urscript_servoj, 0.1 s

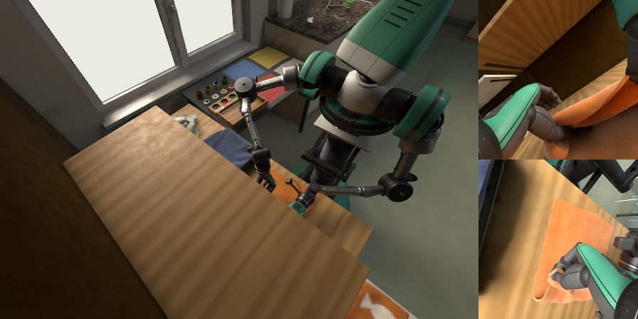R joints 82 52 -92 105 79 -62 -103, 508 -157 38, 66 -3 -75, -66 46 -60, 0, tips 15 41 125, 21 49 125, 5 51 125, -12 47 122, -28 49 110. L joints 29 18 -55 94 -55 -51 85, 591 9 52, 74 -4 -67, -67 3 -74, 47, tips 15 -15 125, 21 -78 125, 4 -78 126, -12 -78 121, -27 -81 109. Torso joints 226. Base. Camera 879 112 949, -41 -41 -81, -65 76 -6
servoj([1.4337, 0.9027, -1.6072, 1.8363, 1.3740, -1.0839, -1.8052]) # right
rq_move(255) # right
set_thumb([0.015, 0.041, 0.125]) # right
set_index([0.021, 0.049, 0.125]) # right
set_middle([0.005, 0.051, 0.125]) # right
set_ring([-0.012, 0.047, 0.122]) # right
set_little([-0.028, 0.049, 0.110]) # right
servoj([0.5132, 0.3218, -0.9655, 1.6415, -0.9609, -0.8836, 1.4781]) # left
rq_move(129) # left
set_thumb([0.015, -0.015, 0.125]) # left
set_index([0.021, -0.078, 0.125]) # left
set_middle([0.004, -0.078, 0.126]) # left
set_ring([-0.012, -0.078, 0.121]) # left
set_little([-0.027, -0.081, 0.109]) # left
set_torso([0.226])
set_base([0.000, 0.000, 0.0000])

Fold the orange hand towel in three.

servoj([1.4332, 0.9015, -1.6075, 1.8343, 1.3754, -1.0845, -1.8065]) # right
set_thumb([0.022, 0.086, 0.096]) # right
set_index([0.018, 0.023, 0.111]) # right
set_middle([0.005, 0.038, 0.118]) # right
set_little([-0.028, 0.048, 0.110]) # right
servoj([0.5191, 0.3508, -0.9730, 1.6555, -0.9481, -0.8852, 1.4905]) # left
set_thumb([0.015, -0.016, 0.125]) # left
set_index([0.021, -0.077, 0.125]) # left
set_base([0.000, 0.000, -0.0001])
